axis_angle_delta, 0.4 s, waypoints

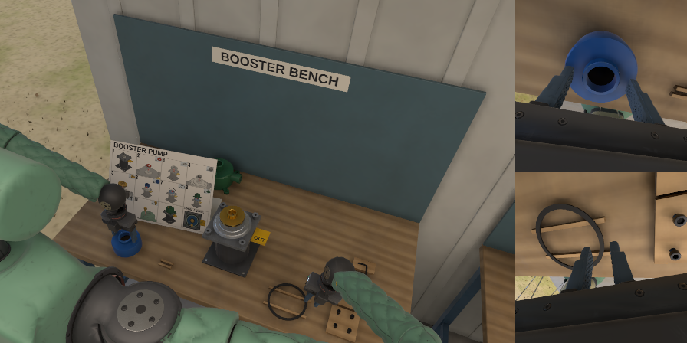R 516 -504 805, 0 26 -97, 0 -97 -26, 24. L 517 197 806, 0 0 -100, -1 -100 0, 72. Base. Camera -151 -510 1997, 68 22 -70, 34 -94 4

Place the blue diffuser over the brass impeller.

right position: 0.0 0.0 0.0
left position: 0.0 0.0 -0.6; rotation: 0.70 0.71 0.10 0.1
base: 0.0 0.0 0.0
